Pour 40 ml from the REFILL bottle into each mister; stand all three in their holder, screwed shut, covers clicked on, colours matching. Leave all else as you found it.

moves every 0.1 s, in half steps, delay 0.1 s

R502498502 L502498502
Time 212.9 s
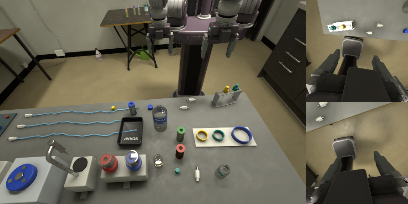C549 R504598421500600500400500505094e522492467 L563591393501600500400501505094e598500442

R502494502 L502494502
R502480502e500482500 L502480502e500482500
R502464502e500464500 L502464502e500464500
R502450502e500452502 L502450502e500452500
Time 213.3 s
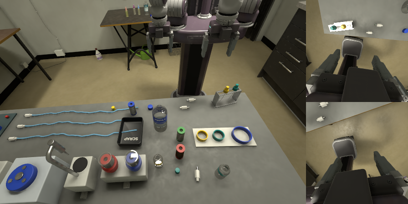C549 R504595421500600500400500505094e522491467 L563588392501600500400501505094e598499443

R502444502e502452506 L502444504e502452504
R500446502e502452506 L502446504e502454504
R500454502e500456500 L502454502e500456500
R502456502e500458500 L500458502e500458498
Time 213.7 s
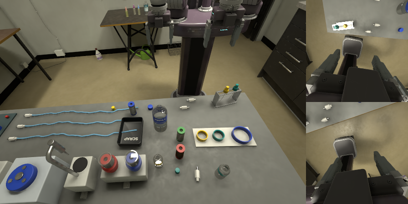C549 R504583421500600500400500505094e522479468 L563576393501600500400501505094e598487443

R502460502e500458498 L500460502e498458498
R502472502e498464492 L502472502e498464496
Re498480492
L502498502
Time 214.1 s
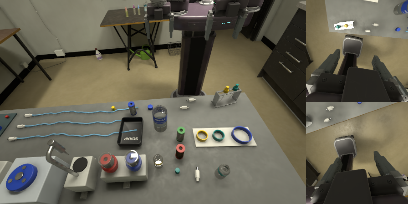C549 R504577421500600500400500505094e522472467 L563571393501600500400501505094e598480442

hold
hold
hold
B501499501
B503493503
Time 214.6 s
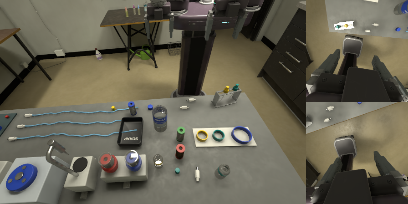C549 R504578421500600500400500505094e522472467 L563571393501600500400501505094e598480442

B507483507
B511472512
B516463516
B520455520
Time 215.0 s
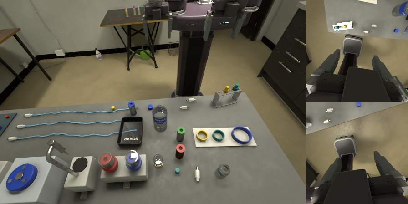C549 R500577418499600499400499503094e516472464 L560571391501600500400501503094e592480440

B523449523
B525443526
B527439527
B528437528
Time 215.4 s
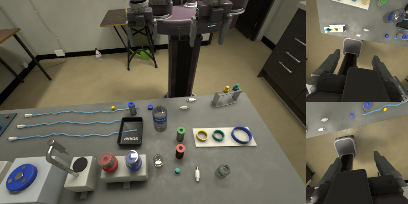C549 R483577405500600500400500497094e498472451 L545571381501600500400501497094e575480433

B528436529
B528437529
B527440527
B525444525
